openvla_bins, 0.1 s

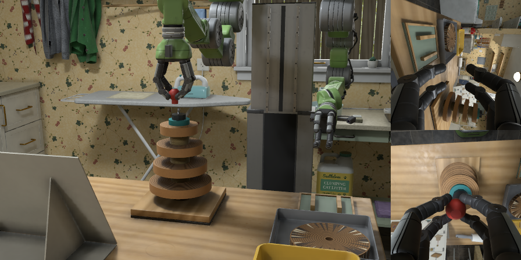R -56 -98 1279, 1 97 24, 96 5 -27, 11, tips 19 -13 146, 18 14 146, -18 13 146, -18 -14 146. L 383 21 1417, -31 49 -81, -10 -87 -49, 32, tips 18 24 146, 18 -24 146, -18 -24 147, -18 25 147. Base. Camera 1391, -2 -97 -24

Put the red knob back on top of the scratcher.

131 128 127 128 127 128 0 128 128 128 128 128 128 128 128 128 128 128 128 128 128 128 128 128 128 64 128 128 128 128 128 128 128 128 128 128 128 128 128 128 128
